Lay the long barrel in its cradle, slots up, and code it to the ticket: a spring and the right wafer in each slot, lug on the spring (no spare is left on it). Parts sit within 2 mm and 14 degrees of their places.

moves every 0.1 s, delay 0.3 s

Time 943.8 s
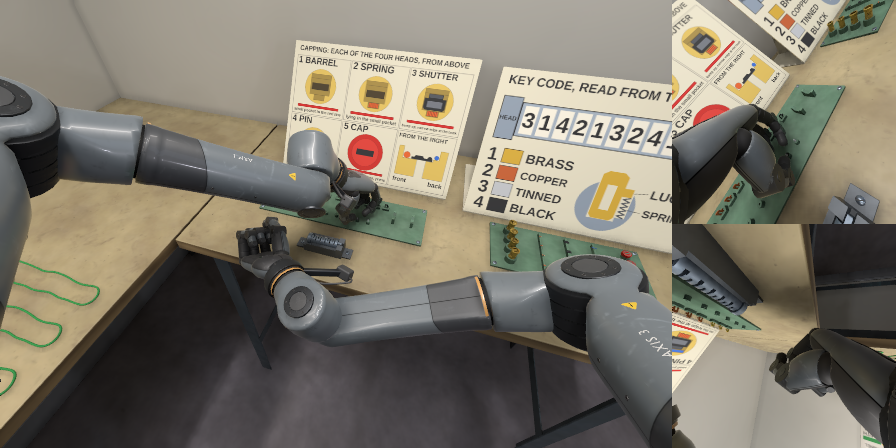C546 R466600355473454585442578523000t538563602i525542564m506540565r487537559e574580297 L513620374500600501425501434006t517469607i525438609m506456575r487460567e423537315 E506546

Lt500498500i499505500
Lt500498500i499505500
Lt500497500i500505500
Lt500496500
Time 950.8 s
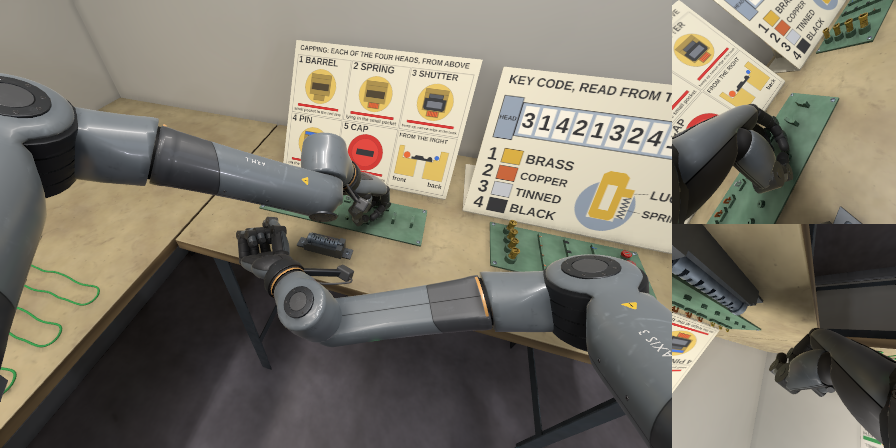C546 R466600355473454585442578523000t538563602i525542564m506540565r487537559e574580297 L519620372500600501425501434000t517463608i524448609m506456575r487460566e427537316 E506546

Lt501497498i500505497m500500497r500500497
L500499500
L500497500t501496498m500500497r500500497
L500492500m500500497r500500497
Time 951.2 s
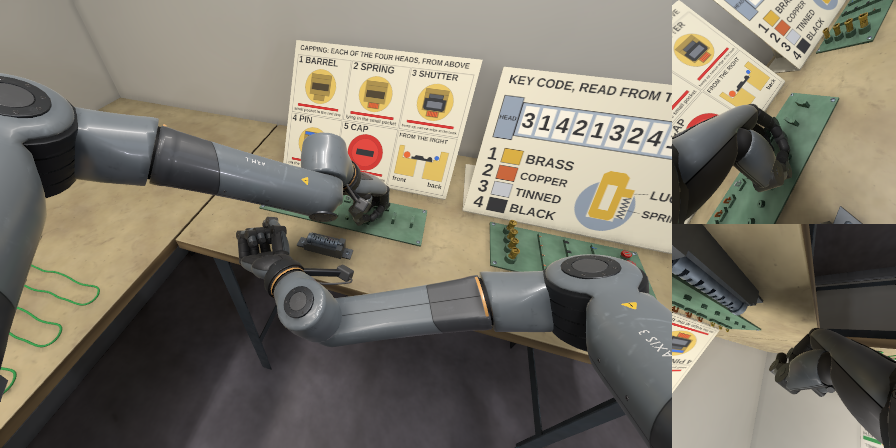C546 R466600355473454585442578523000t538563602i525542564m506540565r487537559e574580297 L519620372500600501425501434000t517461608i524449609m506456575r487460566e427537316 E506546

L499487499m500500497r500500497
L492484496m500500497r500500497
L482482491
L470486485m500500497r500499498e471485485
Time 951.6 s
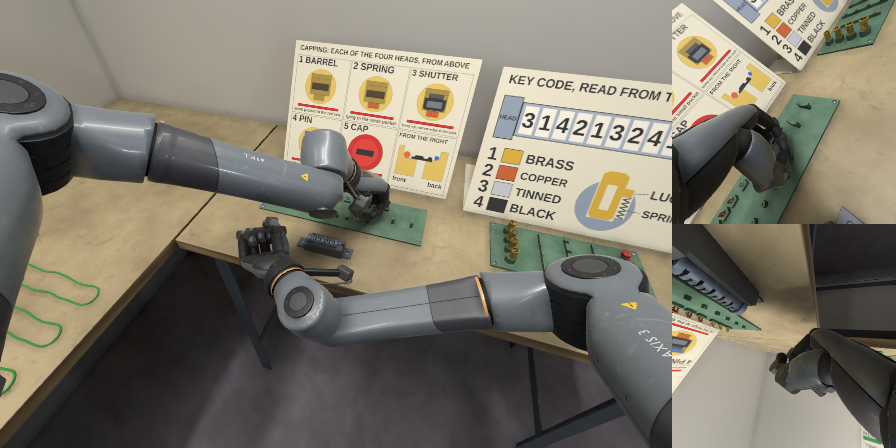C546 R466600355473454585442578523000t538563602i525542564m506540565r487537559e574580297 L519618372500600501425501434000t517461608i524449609m506456570r487460562e426537316 E506546

L460494481e464488480
L457501479e463494478
L461503481e467496478
L468504484
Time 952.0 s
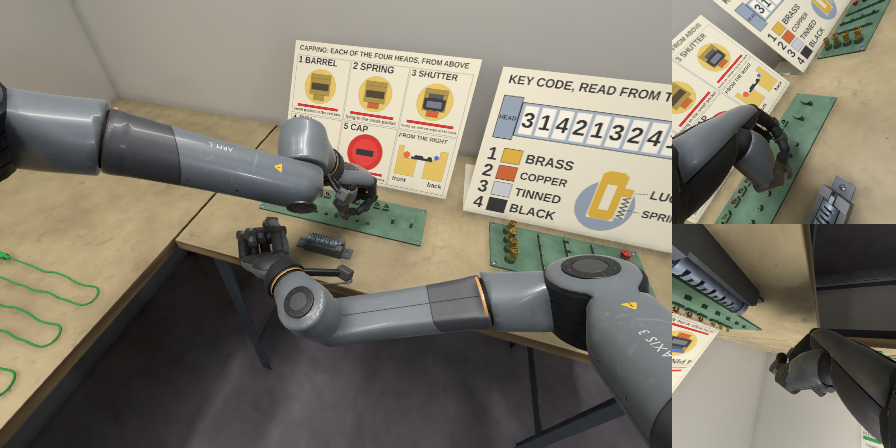C546 R466600355473454584441578523000t538563602i525542564m506540565r487537559e574580297 L509611367500600501425501434000t517461608i524449609m506456567r487459559e418531312 E506546

L477505488
L486505493
L495503497
L499502500
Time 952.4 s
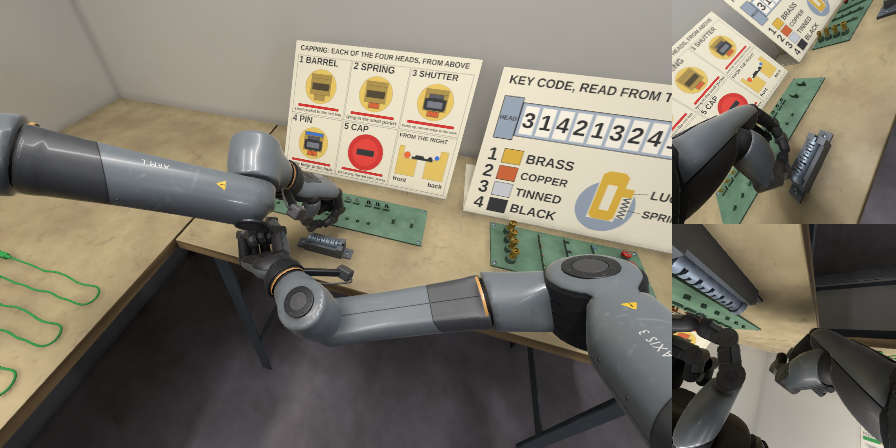C546 R466600355473454584442578523000t538563602i525542564m506540565r487537559e574580297 L493612360500600501425501434000t517461608i524449609m506456566r487459559e404530303 E506546

L500501500
hold
hold
hold
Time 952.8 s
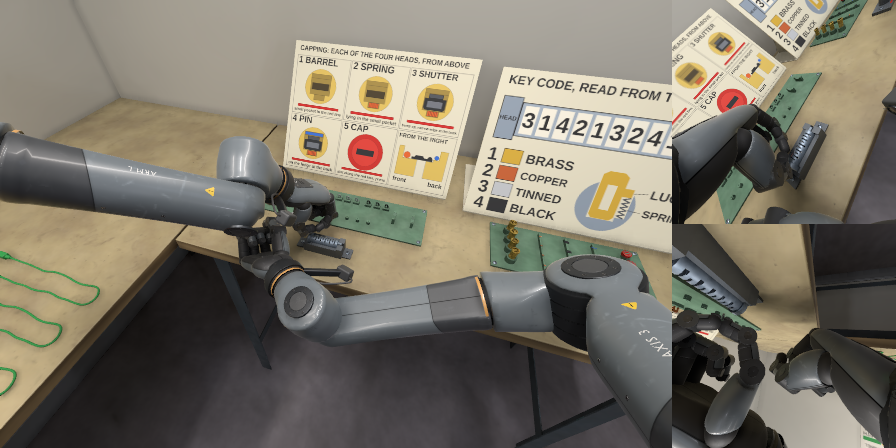C546 R466600355473454585442578523000t538563602i525542564m506540565r487537559e574580297 L491614359500600501425501434000t517461608i524449609m506456566r487459559e401530300 E506546

L500500500500488500500
L500500499500477500500
L499500499500473500500
L499499499500473500500
L500500499500473500500e509504508
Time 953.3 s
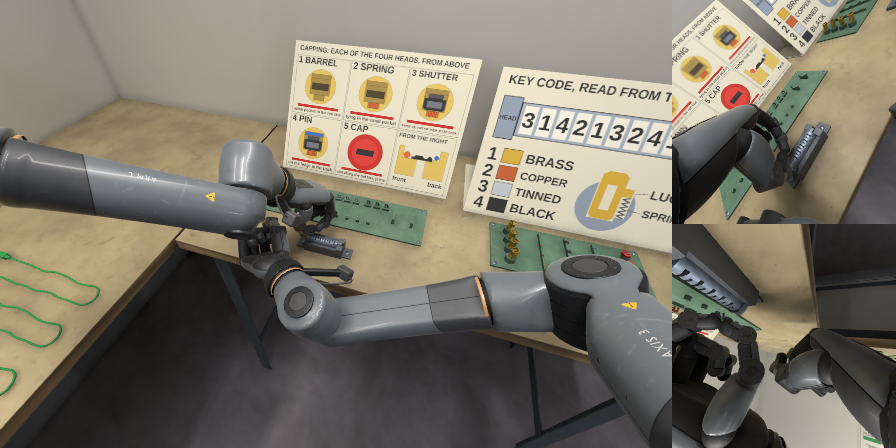C546 R466600355473454585441578523000t538563602i525542564m506540565r487537559e574580297 L490614359500600501433500426000t517461608i524449609m506456566r487459559e400531300 E506546

L500500499500473500500
L500500499500472500500
L500500499500472500500
L499500499500473500500
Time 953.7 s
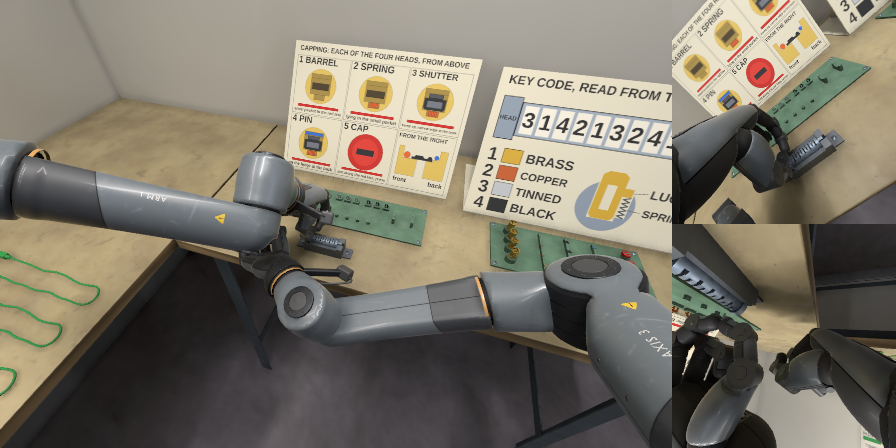C546 R466600355473454585442578523000t538563602i525542564m506540565r487537559e574580297 L490614358500600500469500405000t517461608i524449609m506456566r487459559e401535302 E506546

L499500499500473500500e520502513
L500500499500473501500
L500500499500475501500
L500501499500484500500
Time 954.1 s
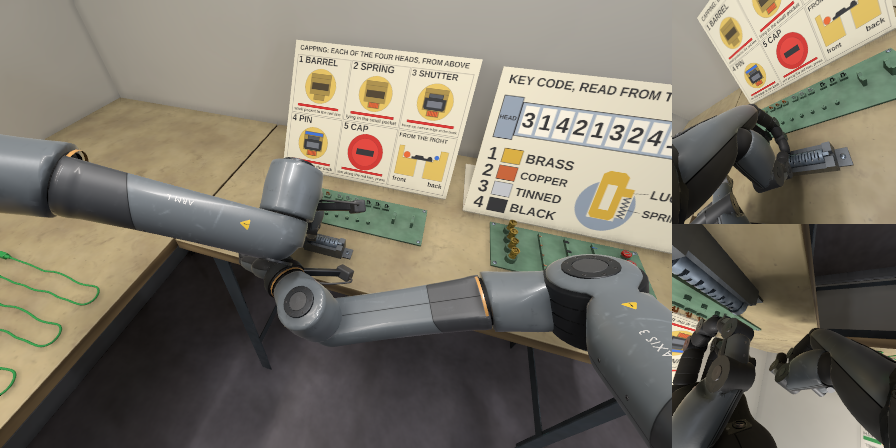C546 R466599355473454585442578523000t538563602i525542564m506540565r487537559e574580297 L490614358501600500510500401000t517461608i524449609m506456566r487459559e407537307 E506546

L500501500500494500500
L500501500
hold
hold
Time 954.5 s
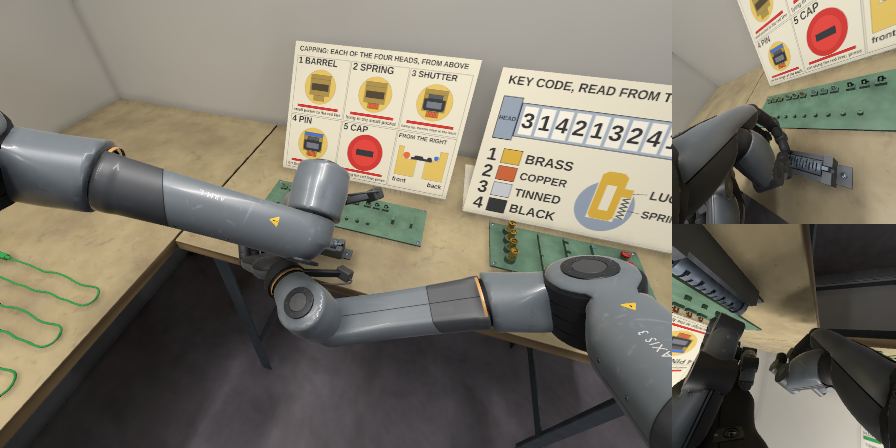C546 R466600355473454585441578523000t538563602i525542564m506540565r487537559e574580297 L489614358501600501539500408000t517461608i524449609m506456566r487459559e414539311 E506546

hold
L500500500
L500501500
L500502500
L500503500
L500503500
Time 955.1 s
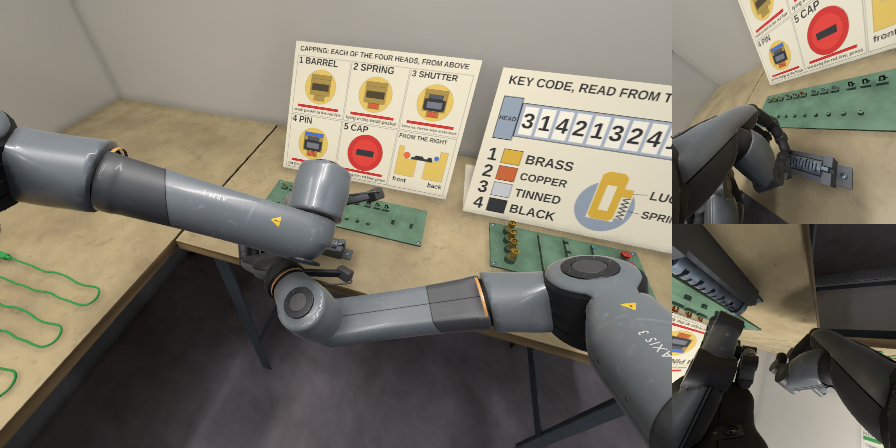C546 R466600355473454585442578523000t538563602i525542564m506540565r487537559e574580297 L490614358501600501539500408000t517461608i524449609m506456566r487459559e415539312 E506546

L500503500
hold
hold
hold
